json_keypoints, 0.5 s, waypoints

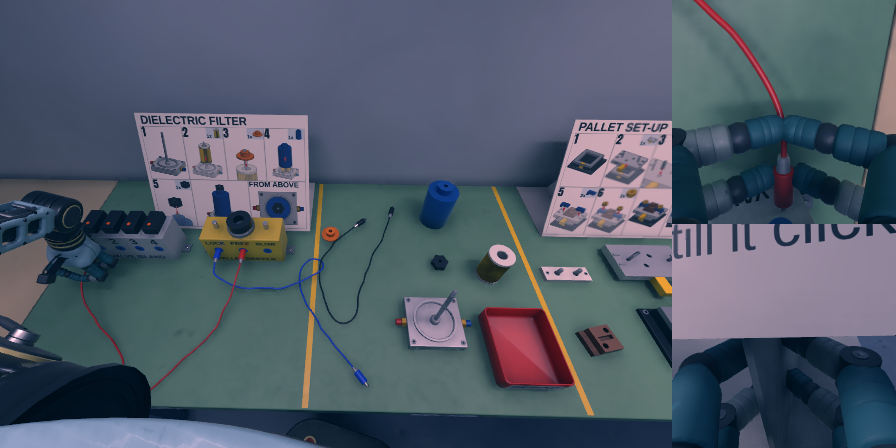R 104 -746 309, 7 -100 -2, -85 -5 -52, 0, tips 19 -9 130, 19 4 131, -19 7 130, -19 -5 131. L 289 681 35, -15 26 -95, -22 93 29, 0, tips 19 5 108, 19 -6 108, -19 -12 109, -19 12 109. Base. Camera 123 21 664, 59 17 -79, 28 -96 0
{"right": {"points": [95.7, -626.5, 311.4, 112.4, -745.7, 314.4, 95.3, -746.7, 304.0], "thumb": [18.8, -8.8, 130.4], "index": [18.6, 4.1, 130.6], "middle": [-18.6, 7.0, 130.5], "ring": [-18.6, -5.5, 131.0]}, "left": {"points": [307.9, 649.9, 149.1, 287.1, 690.3, 37.6, 291.5, 671.7, 31.8], "thumb": [18.6, 4.8, 108.0], "index": [18.6, -6.3, 108.0], "middle": [-18.6, -12.4, 109.4], "ring": [-18.6, 12.0, 109.1]}, "base": [0.0, 0.0, 0.000]}

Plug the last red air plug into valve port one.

{"right": {"points": [95.3, -626.1, 311.9, 112.0, -745.3, 315.5, 95.0, -746.3, 305.0], "thumb": [18.6, 14.4, 117.2], "index": [18.6, -20.0, 115.6], "middle": [-18.6, -27.0, 106.4], "ring": [-18.6, 24.5, 110.0]}, "left": {"points": [309.7, 647.5, 148.9, 289.2, 688.3, 37.5, 293.7, 669.7, 31.7], "thumb": [18.6, 1.5, 105.9], "index": [18.6, 1.7, 102.0], "middle": [-18.6, -2.4, 102.4], "ring": [-18.6, 2.0, 102.1]}, "base": [0.0, -0.1, 0.000]}
